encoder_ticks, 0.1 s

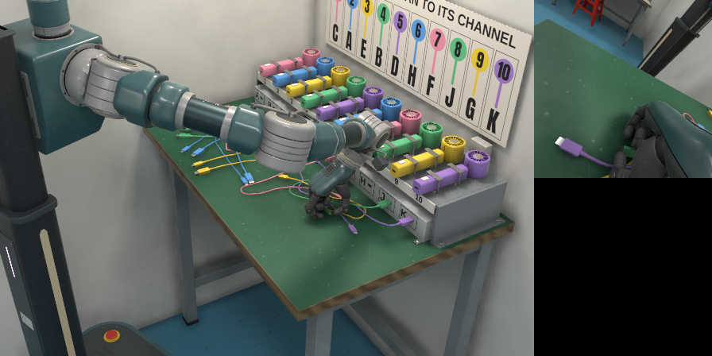R joints 65 68 -84 72 -76 101 38, 397 -448 -3, -2 -9 -100, -83 56 -3, 11, tips 17 28 106, 18 66 108, 6 44 74, -10 40 66, -21 40 59. Torso joints 663. Base. Camera -606 -1108 892, 64 54 -55, 64 -76 0
2786,2823,1092,2865,1184,3201,2482,11,17,28,106,18,66,108,6,44,74,-10,40,66,-21,40,59,663,0,0,2048

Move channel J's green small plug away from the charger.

2790,2810,1086,2871,1163,3216,2446,13,16,28,106,16,69,110,6,44,74,-10,40,66,-21,40,59,662,0,0,2048
